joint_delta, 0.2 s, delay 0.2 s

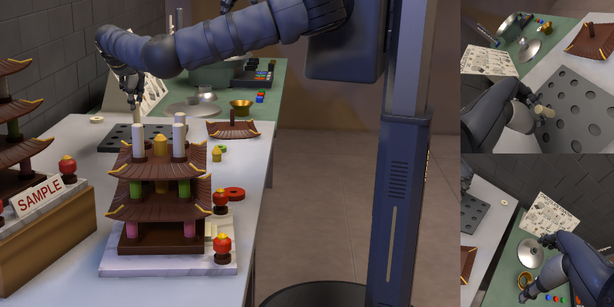R joints 95 84 -74 131 -102 79 -135, 438 -320 316, 0 0 -100, 100 5 0, 96, tips 15 -12 123, 21 106 124, 4 106 125, -13 107 122, -28 104 102. L joints 69 22 -71 65 96 -65 -52, 614 47 109, 1 0 -100, -10 100 0, 7, tips 15 -30 124, 16 -60 125, 6 -44 67, -10 -40 59, -21 -40 54. Torso joints 673. Base. Camera -232 1452 540, 35 -87 -34, -93 -37 0

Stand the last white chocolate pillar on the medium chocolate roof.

R500500500500500500500500 L499666522681537467538493t501493499i501505498m500499497r500499498l500500499 B500500500
